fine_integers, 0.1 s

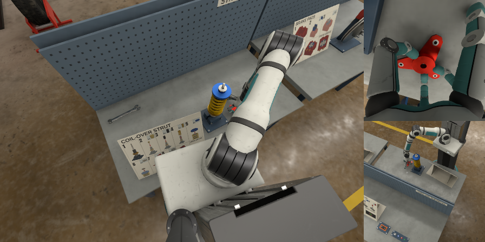R 407 -371 6, 0 0 -100, -15 -99 0, 42, tips 0 -32 134, 103 -33 137, 15 21 132, -17 23 132, -100 -33 140. Base. Head -19 64. Camera 1 164 983, 42 -14 -90, -32 -95 0
40672,-37077,626,-31314,2309,44,4165,0,-3160,13381,10286,-3314,13722,1536,2141,13202,-1678,2307,13189,-10026,-3274,13961,0,0,0,-3287,11119

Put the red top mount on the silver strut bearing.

40688,-37084,652,-31326,2317,42,2665,0,-2471,12976,9586,-3114,14122,1270,1687,12986,-1357,1822,12914,-9826,-3174,14161,-1,-11,-1,-3287,11116
